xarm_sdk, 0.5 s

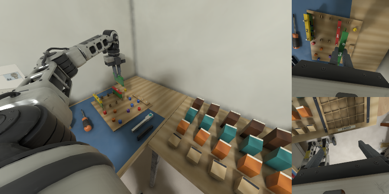R 295 -406 247, 0 0 -100, 0 -100 0, 110. L 438 570 193, 0 0 -100, 99 -16 0, 14. Base. Head 40 37. Camera 106 56 458, 61 51 -60, 64 -77 0
right.set_servo_cartesian([295.4, -405.8, 247.4, 180.0, 0.0, 0.0])
right.set_gripper_position(850)
left.set_servo_cartesian([437.9, 570.4, 192.8, -179.9, 0.0, 80.6])
left.set_gripper_position(109)
base.move(0.0, 0.0, 0.0)
head.move(40.1, 37.2)

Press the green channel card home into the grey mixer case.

right.set_servo_cartesian([295.4, -405.5, 247.6, 180.0, 0.0, 0.0])
left.set_servo_cartesian([320.7, 489.2, 192.7, -179.5, 1.7, 67.9])
left.set_gripper_position(1)
base.move(-0.1, 0.0, 0.0)
